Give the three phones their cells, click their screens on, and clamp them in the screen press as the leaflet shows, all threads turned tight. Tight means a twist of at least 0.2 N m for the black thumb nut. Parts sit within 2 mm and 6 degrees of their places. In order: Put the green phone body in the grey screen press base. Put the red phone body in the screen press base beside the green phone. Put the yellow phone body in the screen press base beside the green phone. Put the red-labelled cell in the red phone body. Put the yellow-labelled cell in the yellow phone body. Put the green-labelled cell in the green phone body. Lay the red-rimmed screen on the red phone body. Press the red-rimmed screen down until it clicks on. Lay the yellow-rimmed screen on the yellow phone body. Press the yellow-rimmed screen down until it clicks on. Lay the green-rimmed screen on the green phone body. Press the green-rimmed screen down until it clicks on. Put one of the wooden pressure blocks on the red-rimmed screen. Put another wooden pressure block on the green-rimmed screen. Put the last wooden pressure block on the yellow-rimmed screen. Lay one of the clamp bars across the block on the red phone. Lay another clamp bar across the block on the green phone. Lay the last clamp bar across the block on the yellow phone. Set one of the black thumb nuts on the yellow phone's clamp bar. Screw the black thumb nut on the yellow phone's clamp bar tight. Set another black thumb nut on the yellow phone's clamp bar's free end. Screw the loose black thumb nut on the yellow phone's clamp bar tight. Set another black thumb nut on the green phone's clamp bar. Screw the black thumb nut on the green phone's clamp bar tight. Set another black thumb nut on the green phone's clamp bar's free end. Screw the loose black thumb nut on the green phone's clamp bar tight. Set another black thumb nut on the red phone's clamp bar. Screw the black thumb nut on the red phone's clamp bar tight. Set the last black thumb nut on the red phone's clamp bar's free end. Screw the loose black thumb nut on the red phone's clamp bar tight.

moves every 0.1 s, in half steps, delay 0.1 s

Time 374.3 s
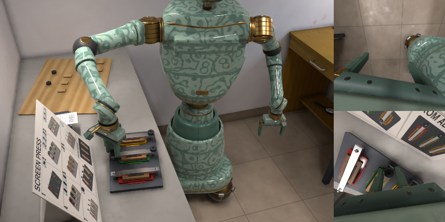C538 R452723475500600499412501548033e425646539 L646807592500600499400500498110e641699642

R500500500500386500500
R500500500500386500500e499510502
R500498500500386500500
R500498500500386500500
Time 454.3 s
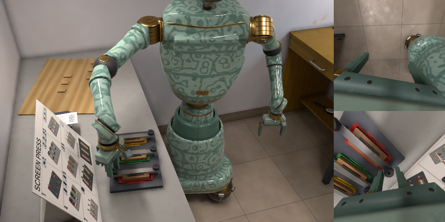C538 R455723451500600500467500406033e446658522 L646807592499600499400499498110e641699642

R502500501498388499500
R500500500500388500500e502504501
R500500500500386500500
R500498500498386499500
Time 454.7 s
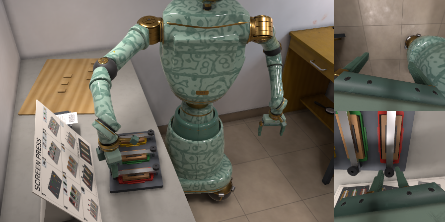C538 R455723451500600500557500418033e446660523 L646807592500600499400499498110e641699642

R500498500498386499500
R500498500500386500500
R500500500500386500500e503504499
R500500500498402499489
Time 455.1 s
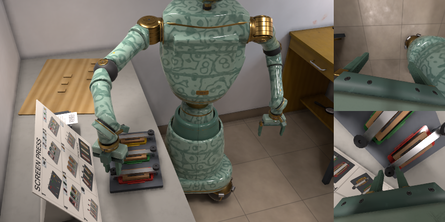C538 R455723451500600500597500477033e446662523 L646807592500600499400500498110e641699642

R499498502498478499500
R499500502500562500500
R499500502502608501500
R499500502502616501500
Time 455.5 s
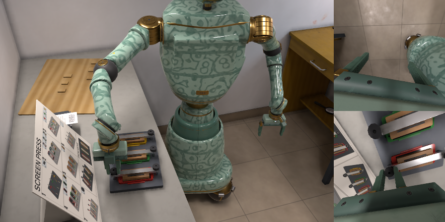C538 R455723451500600500600500496025e446662523 L646807592500600499400499498110e641699642

R499500502502614501496e501486498
R500500500500614500500
R502500501500616500500
R502500501502614501500
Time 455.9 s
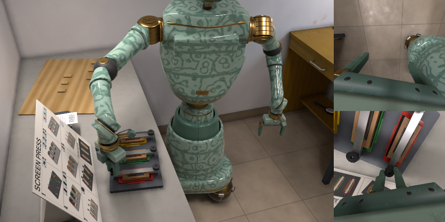C538 R455723451500600500564500423025e446660523 L646807592500600499400499498110e641698642

R502500501502614501500
R500500500502614501500
R500498500500614500500e499486497
R500498500500614500500
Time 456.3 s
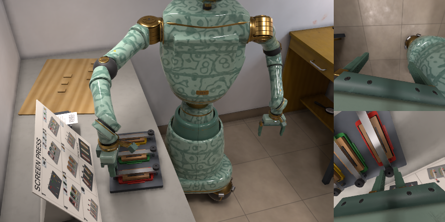C538 R455723451500600500485500401024e446659523 L646807592499600499400499498110e641699642

R500498500502614501500
R500498500502614501500
R500498500502614501500
R500498500500614500500e502484496
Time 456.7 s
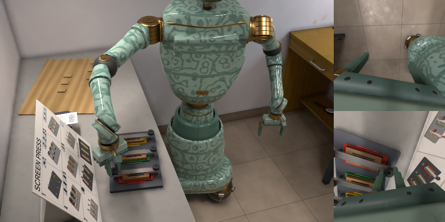C538 R455723451500600500417500445024e446657522 L646807592500600499400499498110e641699642

R500498500499614502500
R500498500501614503500
R500498500502614501500
R500498500500614500500
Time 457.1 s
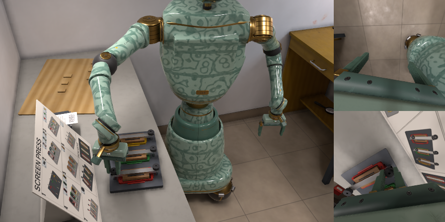C538 R455723451500600500406500535024e446654522 L646807592500600499400500498110e641698642

R500498500500614500500e502486496
R500498500502614501500
R500498500501614503500
R500498500501614503500
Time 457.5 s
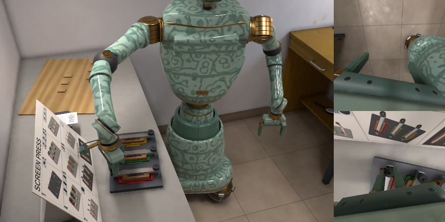C538 R455723451500600500454500589024e447652521 L646807592500600499400499498110e641699642

R500498500502614501500e508486498
R499498502500606500500
R499498502499568502500
hold
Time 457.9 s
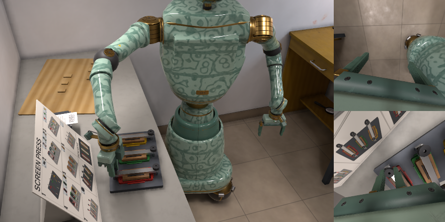C538 R455723451500600500533500594024e448649521 L646807592500600499400499498110e641698642

R499498502502504501500
hold
hold
hold
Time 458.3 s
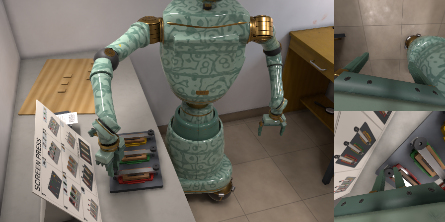C538 R455723451500600500544500590024e448649521 L646807592500600499400499498110e641698642

hold
R499498502500452500509
R499498502500406500500
R500498500498388499500e495510502
R500500500498386499500
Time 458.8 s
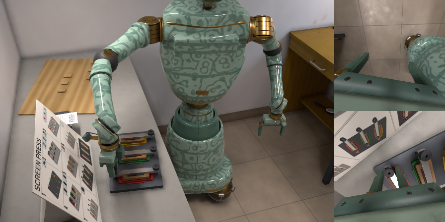C538 R455723451500600500492500600033e447650521 L646807592500600499400499498110e641699642

R500500500500386500500
R500500500500386500500
R500498500501386498500e502510501
R499498502501386498500
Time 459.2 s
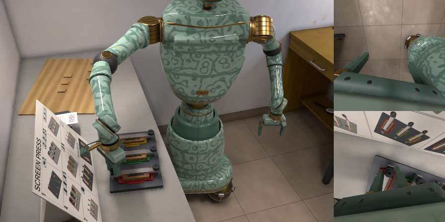C538 R455723451500600500427500568033e446653522 L646807592500600499400499498110e641699642

R502500501498386499500
R500500500498386499500e496508503
R500498500498386499500
R500498500500386500500
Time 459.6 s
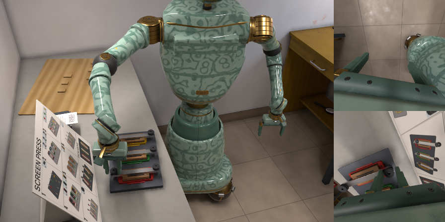C538 R455723451500600500402500481033e446655522 L646807592500600499400499498110e641699642

R499500502500386500500
R500500500498386499500
R500500500498386499500e499504502
R500498500500386500500
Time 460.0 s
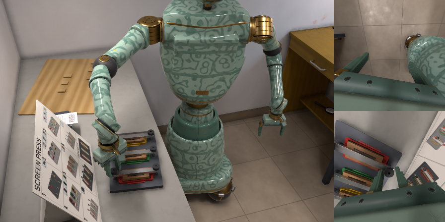C538 R455723451500600500440500420033e445658522 L646807592500600499400500498110e641699642

R500498500500388500500
R500500500498386499500
R500500500498386499500
R499498502500386500500
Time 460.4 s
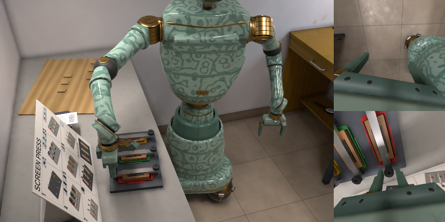C538 R455723451500600500519500402033e446659522 L646807592500600499400499498110e641698642

R501500503500386500500e500504500
R500498500498386499500
R500498500498386499500
R500498500498386499500
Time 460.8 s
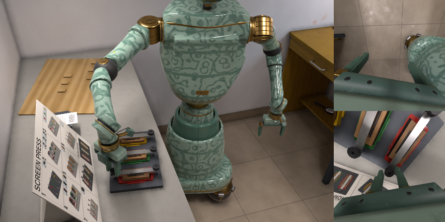C538 R455723451500600500591500458033e446661523 L646807592500600499400499498110e641699642

R500500500500388500500
R500500500500402500489e503502499
R502500501500478500500
R500498500500562500500
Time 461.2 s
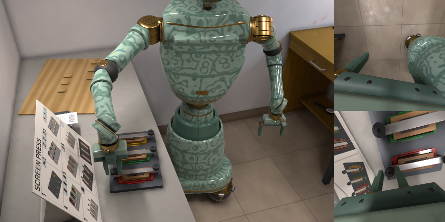C538 R455723451500600500598500517033e446663523 L646807592500600499400499498110e641698642

R500498500500606500500
R499500502500614500500
R499500502500614500500
R499500502502614501500e499486497
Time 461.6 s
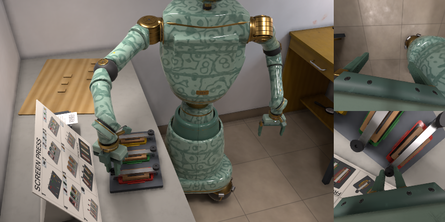C538 R455723451500600500578500438025e445661523 L646807592500600499400499498110e641698642

R500500500502614501495
R502500501502614501500
R502500501502614501500
R500500500502614501500
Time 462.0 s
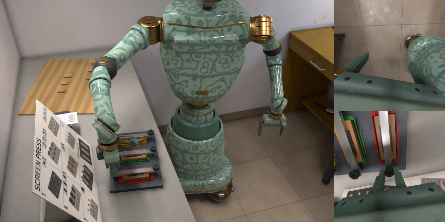C538 R455723451500600500506500400025e445659523 L646807592500600499400500498110e641699642

R500500500502614501500
R500498500502614501500e504484497
R500498500502614501500
R501498498502614501500
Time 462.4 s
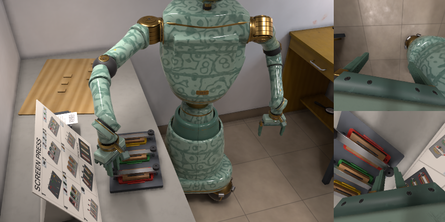C538 R455723452500600500430500429025e445657522 L646807592500600499400500498110e641698642

R501498498502614501500
R501498498500614500500
R501498498500614500500e501486498
R501500498499614502500
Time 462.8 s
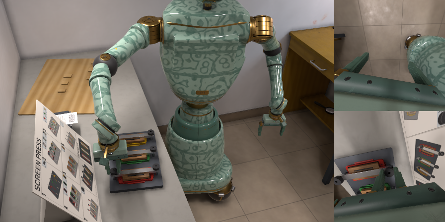C538 R455723452500600500400500494025e446656522 L646807592500600499400499498110e641699642

R499500497499614502500
R498498499500614500500
R498498499500616500500
R498498499501614503500e506484497
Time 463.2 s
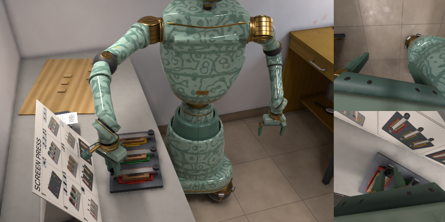C538 R456723451501600500437500577025e446653522 L646807592499600499400499498110e641699642

R498498499501614503500
R498498499501614503500
R498498499502614501500
R497498501502598501510e509486496
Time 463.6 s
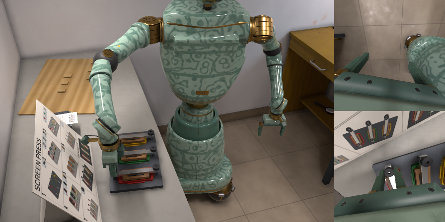C538 R456723451500600500515500599025e447650521 L646807592500600499400499498110e641699642

R497498501500522500508
R500498500500438500500
R501502503500394500500
R502500501498386499500
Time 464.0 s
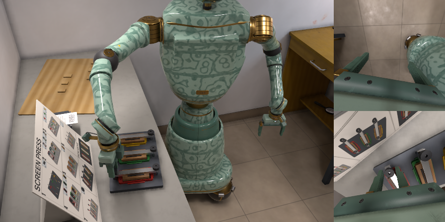C538 R455723451500600500503500600033e447650521 L646807592500600499400499498110e641698642

R500500500498386499500
R500498500500386500500e501504503
R500500500500386500500
R500498500498384499500
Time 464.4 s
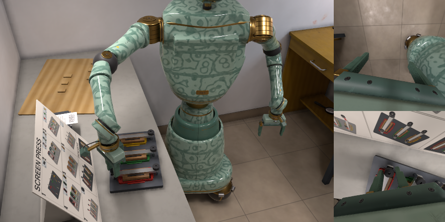C538 R455723451500600500421500561033e447653521 L646807592500600499400499498110e641698642

R499500502498386499500
R499498502500386500500
R500498500500386500500
R500500500500386500500e500506500
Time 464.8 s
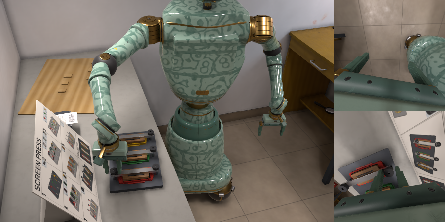C538 R455723451500600500402500481033e446656522 L646807592500600499400499498110e641698642

R500500500500386500500
R500498500498386499500
R502498501498388499500
R499500502500388500500
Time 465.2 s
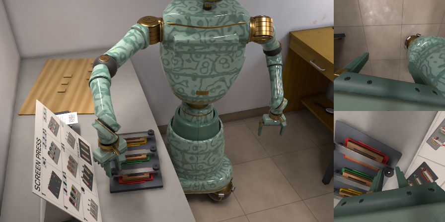C538 R455723451500600500448500415033e445658523 L646807592500600499400500498110e641699642

R500500500500386500500e503506499
R500500500500386500500
R500498500498386499500
R500498500498386499500
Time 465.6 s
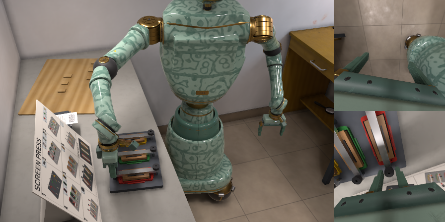C538 R455723451500600500518500402033e446659522 L646807592500600499400499498110e641699642

R500498500500386500500
R500500500500386500500e503504499
R499500502500386500500
R499498502498386499500
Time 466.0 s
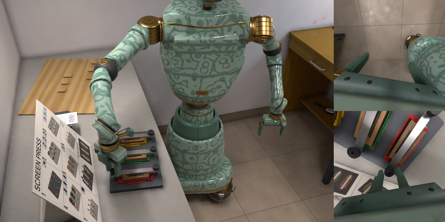C538 R455723451500600500586500448033e446661523 L646807592500600499400499498110e641699642

R500500500498386499500
R500500500500394500500
R500500500500434500500
R500498500500476500500
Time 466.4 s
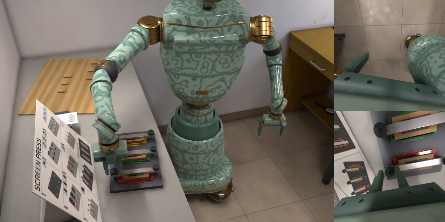C538 R455723451500600500597500523033e446663523 L646807592500600499400499498110e641699642

R500498500500496500500
hold
hold
R499500502500548500489e498490499
R499500502500594500500
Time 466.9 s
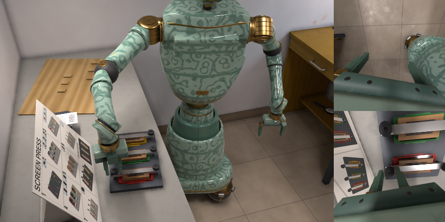C538 R455723451500600500596500528033e446663523 L646807592500600499400499498110e641699642

R500498500500612500500
R499498502500614500500
R500498500500614500500
R500498500502614501496e503488499
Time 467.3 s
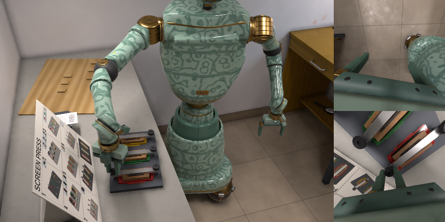C538 R455723451500600500584500446025e446661523 L646807592500600499400499498110e641699642

R500498500502614501500
R500498500502614501500
R502498501500614500500
R500498500502614501500e500486500
